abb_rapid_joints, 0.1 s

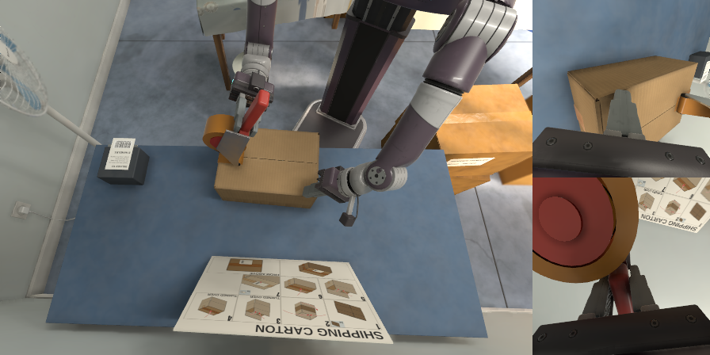R joints 1 52 43 72 -25 -79 -18, 639 -105 335, 92 40 2, -36 84 -39, 26. L joints 2 93 -6 49 55 44 150, 642 79 153, 23 -56 -80, 15 -79 60, 0. Torso joints 913. Base. Camera 869 91 825, -29 -19 -94, -50 87 -2
T_ROB_R: MoveAbsJ [0.7,51.5,43.0,72.5,-24.7,-79.0,-17.8], vmax, fine, tool0;
T_ROB_R: g_MoveTo 26.4;
T_ROB_L: MoveAbsJ [1.6,93.3,-6.5,49.1,54.7,44.1,150.4], vmax, fine, tool0;
T_ROB_L: g_MoveTo 0.0;
Set_torso [912.8];
Set_base [0.0,0.0,0.0];

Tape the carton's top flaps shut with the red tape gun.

T_ROB_R: MoveAbsJ [-0.7,55.1,38.9,75.2,-23.1,-80.9,-20.1], vmax, fine, tool0;
T_ROB_R: g_MoveTo 0.5;
T_ROB_L: MoveAbsJ [1.5,95.8,-7.3,47.1,54.1,43.7,150.9], vmax, fine, tool0;
Set_torso [917.2];
